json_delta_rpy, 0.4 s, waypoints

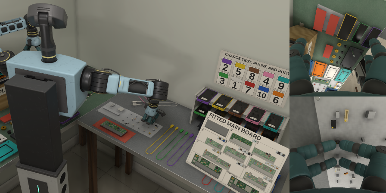R 441 -405 857, 3 8 -100, -94 34 0, 4, tips 19 -10 109, 19 10 109, -19 9 109, -19 -9 109. L 418 319 1177, 0 0 -100, 0 -100 0, 112, tips 19 66 131, 19 -66 131, -19 -66 131, -19 66 131. Base. Camera -1015 -670 1982, 83 18 -53, 25 -96 7

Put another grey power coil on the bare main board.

{"right": {"position": {"x": 0.2, "y": 0.0, "z": 0.8}, "rotation": {"roll": -0.3, "pitch": 0.3, "yaw": -0.3}, "grip": 0.00, "thumb": {"thumb_x": 0.0, "thumb_y": 5.0, "thumb_z": 0.0}, "index": {"index_x": 0.0, "index_y": -5.0, "index_z": -0.9}, "middle": {"middle_x": 0.0, "middle_y": -5.0, "middle_z": 0.0}, "ring": {"ring_x": 0.0, "ring_y": 5.0, "ring_z": 0.0}}, "left": {"position": {"x": 0.1, "y": 0.1, "z": -0.2}, "rotation": {"roll": -0.1, "pitch": 0.0, "yaw": 0.0}}, "base": {"forward": 0.0, "left": 0.1, "turn_left": 0.0}}
